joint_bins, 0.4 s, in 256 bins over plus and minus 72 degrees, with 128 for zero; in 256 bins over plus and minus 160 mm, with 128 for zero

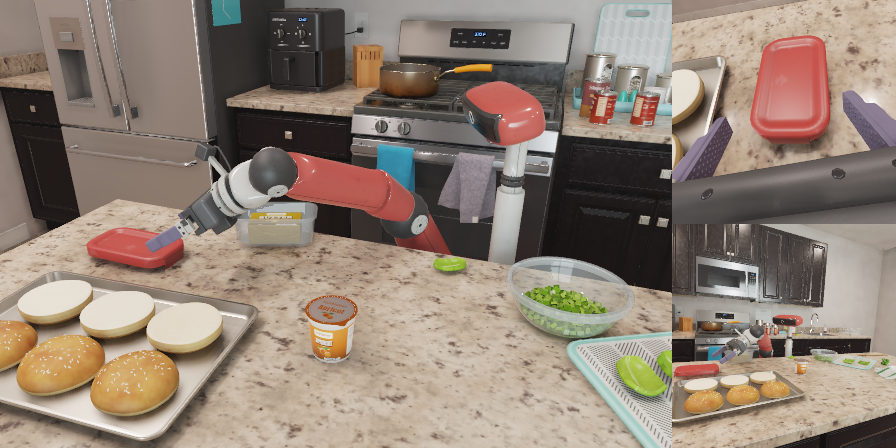R joints -71 29 -15 41 -35 70 -132, 477 506 979, 84 16 -52, 19 -98 0, 110. Torso joints 186. Camera -106 1186 1369, 34 -85 -41, -93 -37 0

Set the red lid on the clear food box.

131 129 127 135 131 120 129 254 128
